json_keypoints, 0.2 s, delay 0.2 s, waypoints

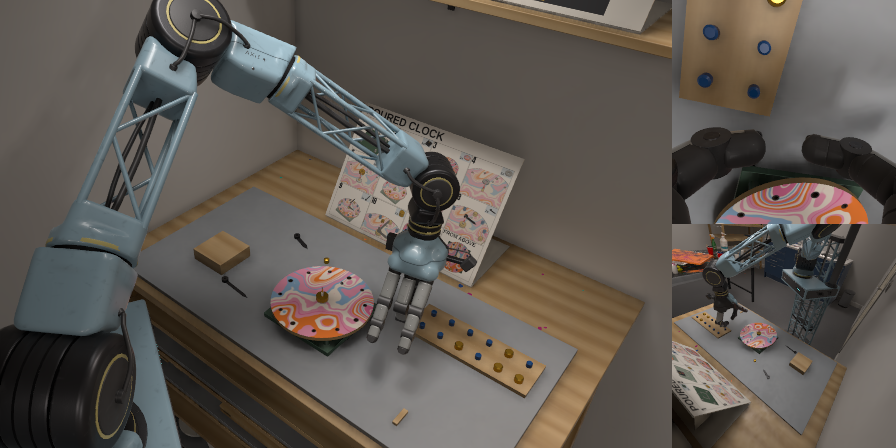R 646 211 941, -9 -8 -99, -74 -66 12, 26, tips 0 -26 158, 30 125 157, 0 23 160, -30 119 162. Camera 164 -516 1778, 32 74 -59, 92 -39 2
{"arm": {"points": [657.7, 220.7, 1060.4, 663.6, 226.5, 938.5, 629.4, 196.3, 944.1], "thumb": [0.0, -25.8, 157.8], "index": [30.3, 125.0, 156.6], "middle": [0.0, 23.4, 159.8], "ring": [-30.3, 119.1, 161.9]}}

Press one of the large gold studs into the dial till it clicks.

{"arm": {"points": [731.7, 156.4, 1061.2, 738.4, 162.2, 939.3, 704.6, 132.1, 944.6], "thumb": [0.0, -26.5, 157.8], "index": [30.3, 125.3, 156.2], "middle": [0.0, 23.3, 159.6], "ring": [-30.3, 122.9, 158.3]}}
